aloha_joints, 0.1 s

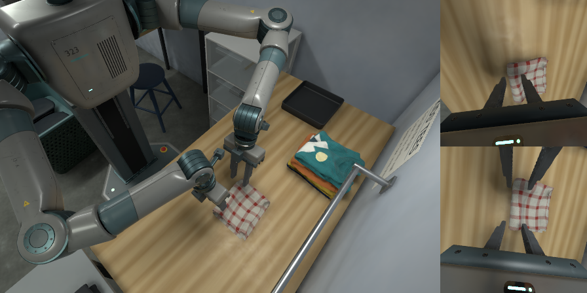R joints 68 20 -76 98 -113 87 -17, 610 -1 854, 10 17 -98, 100 -1 10, 45. L joints 88 35 -104 105 81 -63 -17, 610 116 855, 11 -18 -98, 99 3 11, 43. Torso joints 708. Base. Camera 823 -219 1608, -39 42 -82, 74 67 0
[1.530, 0.607, -1.824, 1.826, 1.409, -1.103, -0.299, 0.33, 1.184, 0.356, -1.331, 1.709, -1.969, 1.513, -0.291, 0.35, 0.708, 0.000, 0.000, 0.000]

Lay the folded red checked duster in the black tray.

[1.526, 0.608, -1.825, 1.825, 1.406, -1.100, -0.300, 0.33, 1.181, 0.354, -1.333, 1.706, -1.972, 1.510, -0.292, 0.35, 0.708, 0.000, 0.000, 0.000]
